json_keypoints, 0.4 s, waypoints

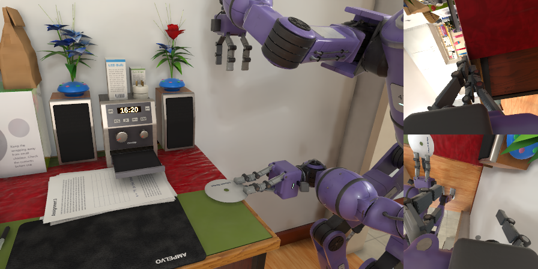R 453 -367 291, 0 0 -100, 0 -100 0, 128. L 515 -90 1, 100 1 1, 1 0 -100, 0. Camera 894 488 423, -36 -86 -37, -93 37 3
{"right": {"points": [453.1, -366.9, 411.3, 453.1, -293.0, 291.3, 453.1, -440.9, 291.3]}, "left": {"points": [394.8, -90.5, 0.0, 514.8, -89.6, -9.4, 514.7, -89.7, 11.0]}}

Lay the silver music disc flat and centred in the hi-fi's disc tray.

{"right": {"points": [453.1, -367.0, 411.3, 453.1, -293.0, 291.3, 453.1, -441.0, 291.3]}, "left": {"points": [395.2, -89.6, 5.1, 515.2, -88.7, -4.4, 515.2, -88.8, 15.6]}}
